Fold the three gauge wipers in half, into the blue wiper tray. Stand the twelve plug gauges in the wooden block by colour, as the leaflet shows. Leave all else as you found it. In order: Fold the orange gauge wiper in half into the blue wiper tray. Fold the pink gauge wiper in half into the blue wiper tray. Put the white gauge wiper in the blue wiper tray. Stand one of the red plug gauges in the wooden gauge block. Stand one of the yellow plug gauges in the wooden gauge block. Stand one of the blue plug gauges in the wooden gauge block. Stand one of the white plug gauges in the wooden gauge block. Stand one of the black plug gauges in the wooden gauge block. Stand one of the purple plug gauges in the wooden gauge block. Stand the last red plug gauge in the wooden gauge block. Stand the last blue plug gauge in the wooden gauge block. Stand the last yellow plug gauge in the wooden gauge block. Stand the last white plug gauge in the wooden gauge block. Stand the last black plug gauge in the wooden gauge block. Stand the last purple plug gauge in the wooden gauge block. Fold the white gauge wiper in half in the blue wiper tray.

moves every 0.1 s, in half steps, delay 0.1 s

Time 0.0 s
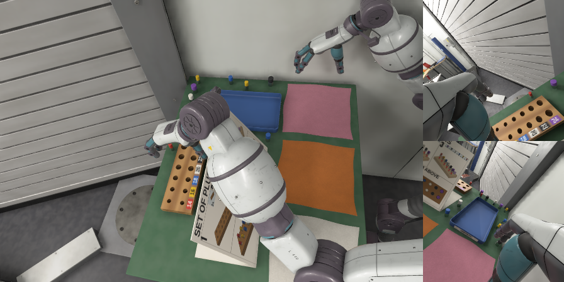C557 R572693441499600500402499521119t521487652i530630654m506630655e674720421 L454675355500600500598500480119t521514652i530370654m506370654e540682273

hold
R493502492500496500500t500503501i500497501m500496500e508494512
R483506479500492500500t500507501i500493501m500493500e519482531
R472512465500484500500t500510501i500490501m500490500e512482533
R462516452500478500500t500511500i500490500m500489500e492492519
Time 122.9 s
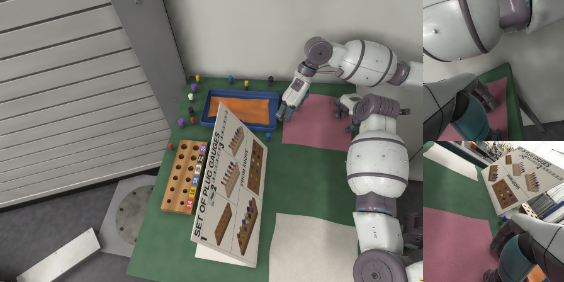C557 R549730422495600503428498431043t521526653i530590655m506590654e673700417 L595730408495600501514502401044t521475653i529410654m506410654e576689270

Lt501489498i500506499m500503499
R497504500 Li500507499m500503499
Lt501492499i500505499m500502500
R499502502 Lt500499500i500503500
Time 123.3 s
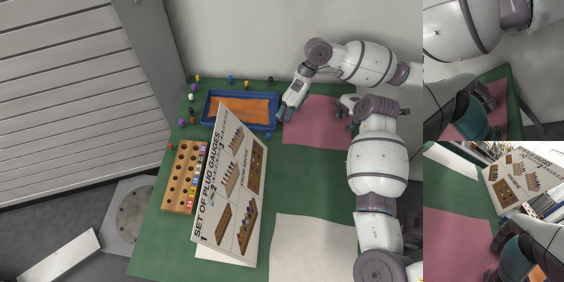C557 R548730422495600503428498431044t521526653i530590654m506590654e673701417 L595730409495600501514502401033t522467651i529413654m506413653e576689270

Lt500502501i500501500
Ri499500500 Lt500503501
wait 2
R500504500 Lt499504501
hold
Rt500499501 Lt499505501
R499504502
hold
R499506502
hold
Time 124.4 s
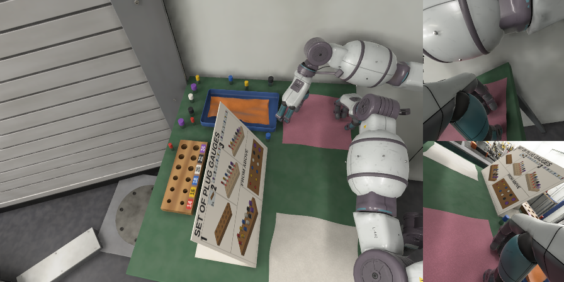C557 R549730422495600503428499431043t521526654i529590654m506590654e672700417 L595730409495600502514502401032t522466652i529413654m506413654e576689270

Ri500500501
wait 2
Rt500499500i501501500
Rt500504500i500495500m500497501 Lt500501500i500503500m500502500
R500504500t500506499i500493499m500494500 Lt500495499i500507499m500504499
Rm500495500 Lt501488498i500511498m500506499
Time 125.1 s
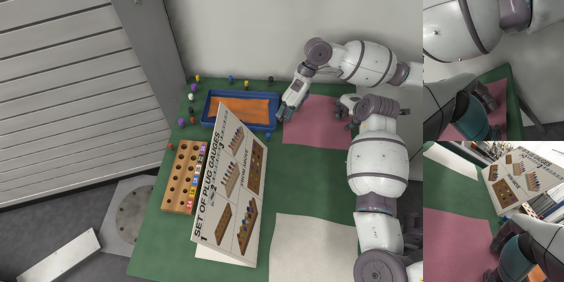C557 R548730422495600503428498431040t522527654i530587655m506587655e672700417 L595730409495600502514502401031t522466652i529414654m506415654e576689270

Rt500506500i500493500m500494500 Lt501486497i500512498m500505499
Rt500501500i500499500m500498500 Lt501488497i500512497m500504499
Rt500508498i500496499m500498499 Lt500493498i500510498m500504499
Rt501517496i500491497m500495498 Lt500495499i500506499m500504500
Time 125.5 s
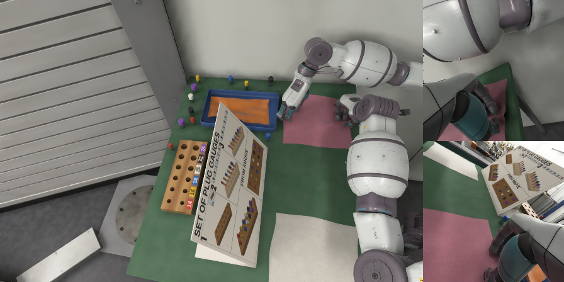C557 R549730422496600503428499431033t521528654i530582655m506583655e673700417 L595731408495600502514502401009t523452649i529425652m506420653e576689270

Rt502522495i500488497m500493498 L500504500i500504500m500504500
Lt500498500m500503500
R500502500i500494499m500496499 L501506498t500502501i500501500m500502500
R500504500t500502500m500498500 L500506497t499504502i500499501m500501501
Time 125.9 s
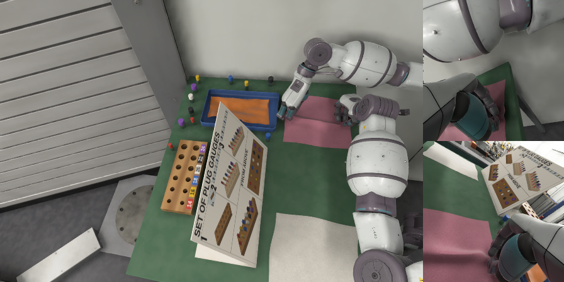C557 R548731422495600503428498431002t523550649i530570651m506576652e673701417 L595731409495600502514502401003t523450649i529428652m506424653e576689270

Rt499497502i500500501 Lt499506503i500498502m500500501
Rt499495502i500503501m500500501 Lt499506503i501497502
Rt499494502i500503502
Rt499495502i500503502m500500501 Li500498501m500501500
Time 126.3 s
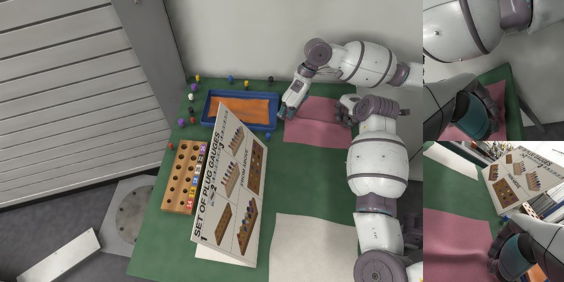C557 R548731422495600503428498431006t522546651i530570652m506575653e673701417 L595731408495600502514502401006t522453651i530428653m506424654e576689270

Rt499495502i500503502 L501510498t499505501
R499504502 Li500498501
Lt499506501
R499502502 L500506500i500497501m500500501
R500494503t499496501 L500498500497500500500t500505502
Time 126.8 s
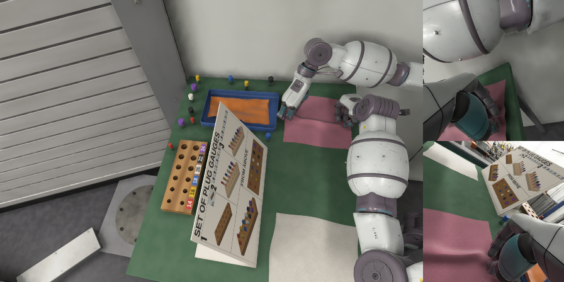C557 R548731422495600503428498431009t522544652i530571653m506575654e672701417 L595731408495600502514502401007t522455651i529428653m506425654e576689270

R500490503500498500500 L500494500496500502500
hold
hold
Rt500497501i500506501m500504501 Lt500504500i501496501m500497500
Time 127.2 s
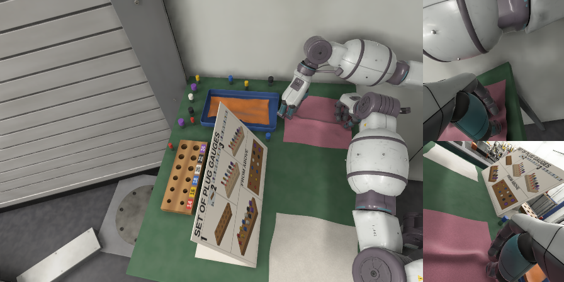C557 R548729422495600503428498430013t521540653i530573654m506575654e672700418 L595730408494600500514501401013t522459653i529426654m506425655e576688271

R500500500t500496501i500508501m500505501 Lt500505500i501494501m500495500
Rt500496500i500506500 Li500495500m500495500
hold
hold
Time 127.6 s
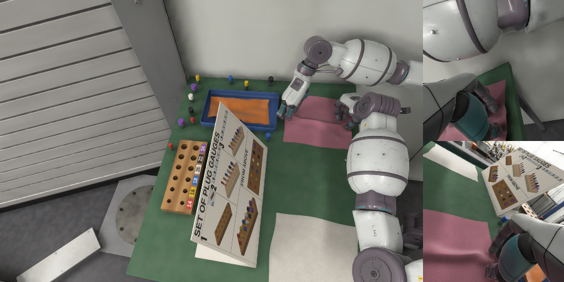C557 R548729422495600503428498430023t521536653i530580655m506580655e672700418 L595730408494600500514501401022t522463653i530421655m506420655e576688271

Lt500501500
Ri500501500m500501500
Rt500496500i500504500m500504500 Lt500504500i500496500m500496500
Rt500493500i500508500m500508500 Lt500508500i500492500m500493500
Rt500490500i500510500m500510500 Lt500510500i500490500m500490500
Rt500489500i500511500m500511500 Lt500511500i500489500m500489500
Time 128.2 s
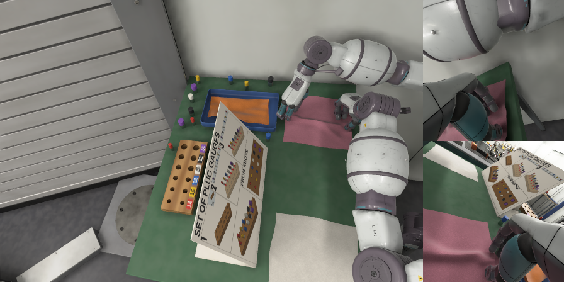C557 R548729422495600503428498430031t521532653i530584654m506584655e672700418 L595730408494600500514501401030t521467653i530416654m506416655e576688271

Rt500491500i500508500m500508500 Lt500509500i500492500m500492500
hold
Lt500504500
Lt500503500
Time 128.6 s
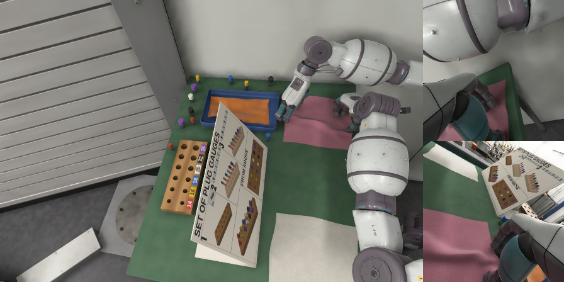C557 R548729422495600503428498430053t521521653i530595654m506595655e672700418 L595730408494600500514501401051t521478653i530405654m506405655e576688271

Lt500503500
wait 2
Lt500502501
Lt500502501
R500502500 L498504499
R500504500 L498506499
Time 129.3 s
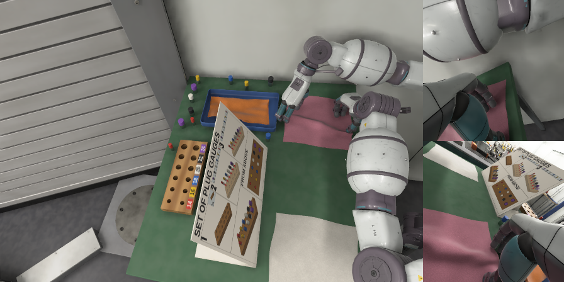C557 R548729422495600503428498430054t521521653i530595654m506595655e672700418 L595730408494600500514501401054t521480653i530405654m506405655e575688271

R500506500
L498508499
hold
R498502499
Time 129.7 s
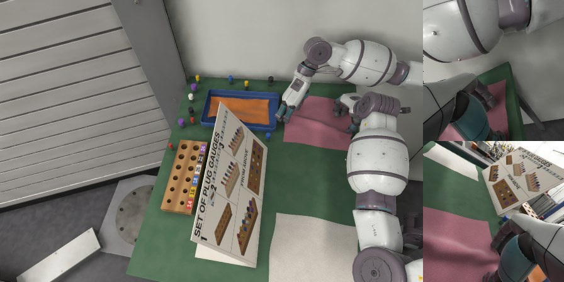C557 R549730422495600502428498430054t521521653i530595654m506595655e672700417 L595730408494600500514500401054t522480654i530405654m506405655e576688271

R500504500 L500506500
R500506500 L500508500
R499504502
Rt501500500 L498508499t499501500
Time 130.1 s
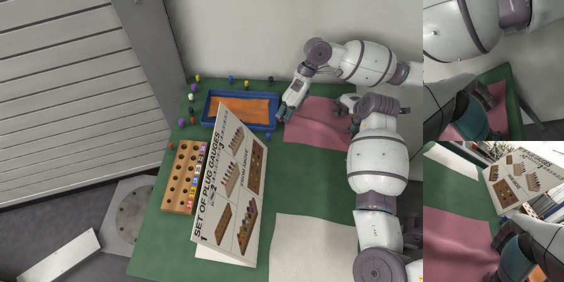C557 R548730422495600503428498430054t521521653i530595654m506595655e672700417 L595730409494600500514501401054t522480654i530405654m506405655e576688271

R499506502 Lt499501499
Li501499501
hold
Ri500499500
Rt501500501m499500500
Lt500499500
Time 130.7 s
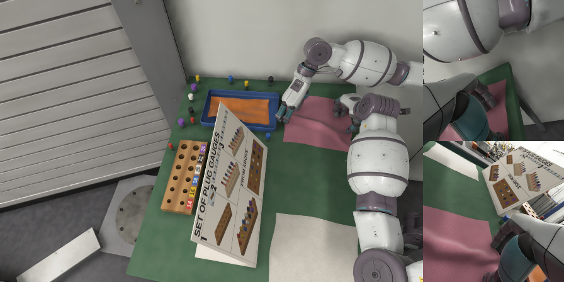C557 R548730422495600503428499430054t521521653i530595654m506595655e672700417 L595730408494600501514502401055t521480653i530405655m506405655e576689271

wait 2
Rm500501499
Lt500499501
Rt502500500 Li500499500
L500508500500500500500
R499506502500500500500m500501501 Lt500499500
L498508499502500501500
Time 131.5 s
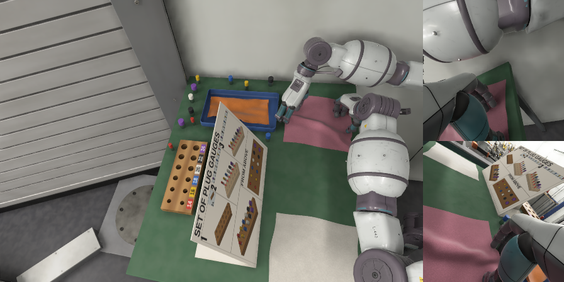C557 R548730422496600503429499430053t521521653i530595654m506595654e672700417 L595730408494600501514502401054t521480653i530405655m506405655e576689271

Rt501499500
hold
L499508502i500501500
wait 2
Rt501500500 Lt501499500i500502500m500501500
Rt500504500i500496500m500496500 Lt501495500i500505500m500505500
Ri500498500m500499500 Li500504499m500502499
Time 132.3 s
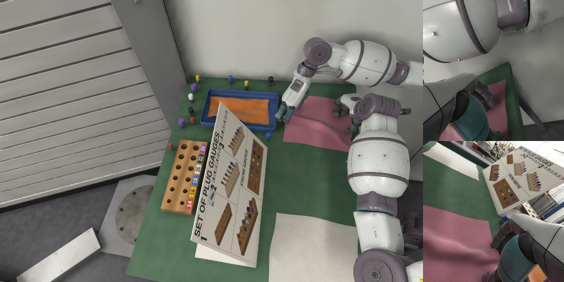C557 R548730422496600503429499430054t521521653i530595654m506595654e672700418 L595730408494600501514502401054t521480653i530405655m506406655e576689271

R500508500t501512498i500493499m500496499 Lt501487499i500508499m500504499
Rt501520496i500488498m500495498 Lt502479497i500512498m500505499
Rt501520496i500487498m500494498 Lt502479496
Ri500489499m500495500 L498508503t502481496i500508498m500506499
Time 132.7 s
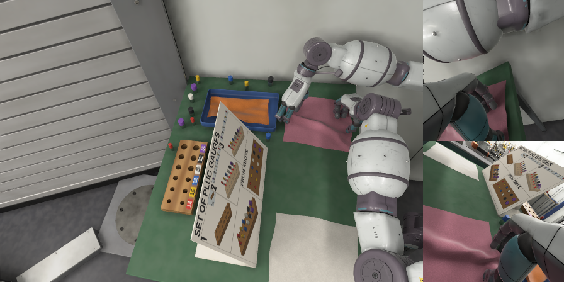C557 R548730422495600503428499430040t522531652i530591654m506591654e672700417 L595730408494600500514501401042t521475653i530413654m506410654e576689271

R500506503t499487503i500504502m500501502 Lt500509501i500492501m500497501
R499502502500500500500i500507502m500503502 L500500500500500500500t499517503i500490502m500496501
R500502500i500508502 L500500500t498520503i500488502
Ri500508501 Lt499515502i500492501
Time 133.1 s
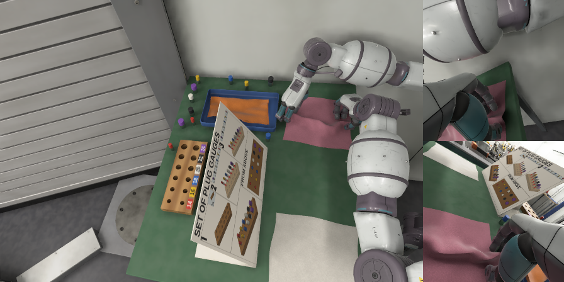C557 R548730422495600502428498430037t522530653i530586654m506589654e672700417 L595730408494600501514502401034t522467652i530413654m506411654e576689270

R500504500 Lt500511501i500495501
Lt500508501
Ri500504500 Li500499501
hold
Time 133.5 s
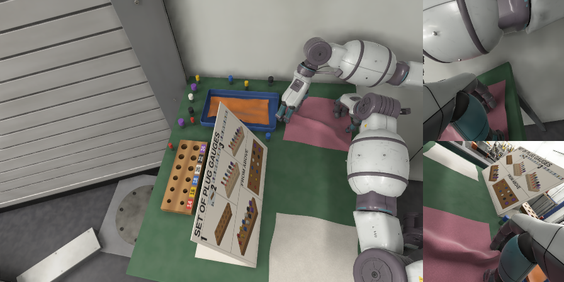C557 R548730422495600503428498430044t521526653i530591655m506590655e672700417 L595730408494600501514502401049t521478653i530407655m506410654e576689271

Rt500498500 Lt500503500i499500500
Ri500502500
R500506500i500501500 L500508497t500501500i500501499
R500508500 L498510499
Ri500501500 Lt500500501i501502499
Ri500499500 Lt500499501i500502500
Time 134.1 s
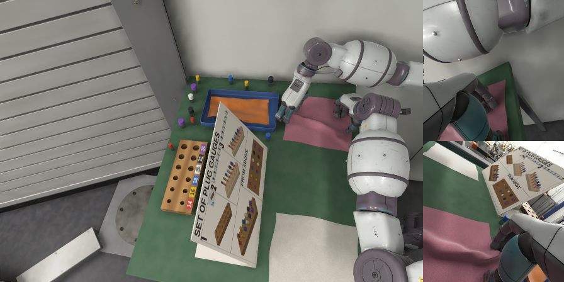C557 R548730422495600503428498430045t521526653i530592655m506590655e672700417 L595730408494600500514501401049t521478653i530408654m506410654e576689271

hold
Lt500498500
Ri500499500
Lt500497499
Rt501499501i500498500
Ri500499500m500499500 Lt500496499i500501500m500501500
Rt500504500i500496500m500495500 Lt500494500i500504500m500504500
Rt500505500i500495500 L499508502t500499500i500505500m500505500
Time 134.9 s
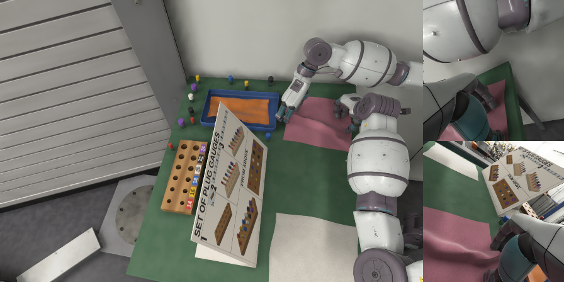C557 R548730422495600503428499430044t521526653i530591655m506590655e672700417 L595730408494600500514501401046t521477653i530410655m506410654e576689271

Rm500496500
Rt501501500i500497500m500499500 Lt501492499m500501500
Rt501508498i500495499m500497499 Lt501484497i500507498m500502499
Rt501515497i500491498m500495499 Lt502477495i500511497m500505498
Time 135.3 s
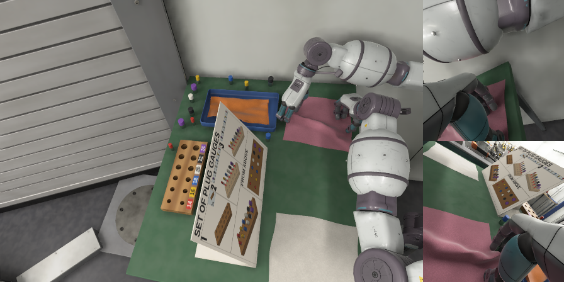C557 R548730422495600503428499430039t521527654i530588655m506585655e672700417 L595730408494600500514501401042t521477653i529414655m506415654e576689271

Rt502521495i500487497m500493498 Lt502481496i500511497
L498508499i500508498m500505499
Rt499491502i500501501m500504501 Lt500496500i500504500
R500500500500500500500i500506502 L500500500t499500501
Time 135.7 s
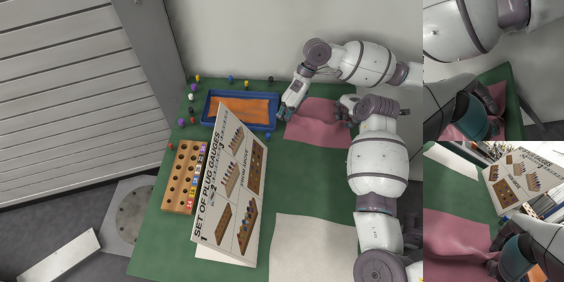C557 R548731422495600502428498430012t523546649i530579653m506579653e672700417 L595731408494600501514502401013t523455649i529423652m506420652e576689270

Ri500508503 Lt499500501i500504500m500502501
Rt500493502i501507502 Lt500498500i500504499m500503500
Li500504499m500504500
Ri500505501 Lt500497500i500504500
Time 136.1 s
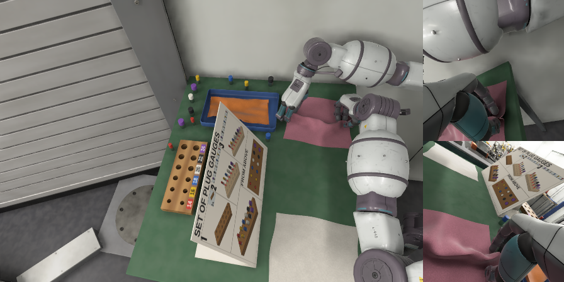C557 R548730422495600502428498430031t521532653i530583655m506584654e672700417 L595731408494600501514502401009t523454650i529426652m506423653e576689270

Lt500499500i500502500
Ri500503500 Lt499502501i500499501m500501501
Lt499504502i500498501
Ri500502500 Lt499505502i500497501m500500501
Rt500499500 Lt499505502
Ri500499500 Li500499501
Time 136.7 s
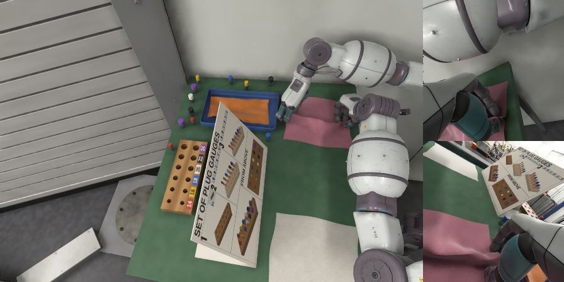C557 R548730422495600502428498430034t521531653i530588655m506584654e672700417 L595731408494600501514502401009t522455652i529426653m506425654e576689271

Lt500505501i500499501
Rt500503500i500496500m500498500 Lt500502500i500501500m500501500
Rt500505500i500493499m500495500 L500506500t500497500i500503500m500502500
Rt500506500i500492499 Lt500494499i500505499m500503499
Rt500506500i500493500m500495500 Lt501493498i500505498m500503499
